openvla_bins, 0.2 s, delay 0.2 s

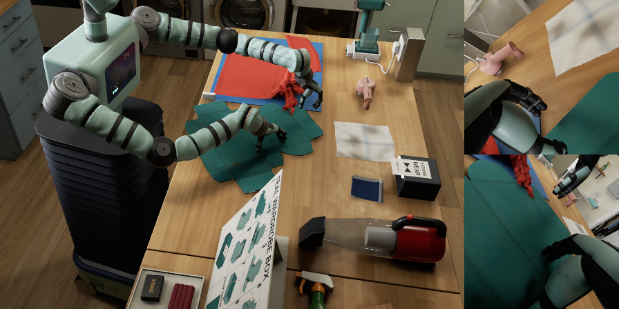R 130 -35 1611, 5 71 70, 85 -40 34, 81, tips 12 -11 103, 18 89 104, 3 89 106. L 280 -178 1707, -20 78 60, -91 7 -40, 47, tips 13 -9 105, 18 -69 106, 4 -69 105. Base. Camera 1966, 2 -74 -67

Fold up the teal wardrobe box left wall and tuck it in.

128 128 128 128 128 128 255 128 128 128 128 128 128 128 128 128 127 133 133 127 127 130 154 128 128 128 128 128 128 128 128 128 128 128 128
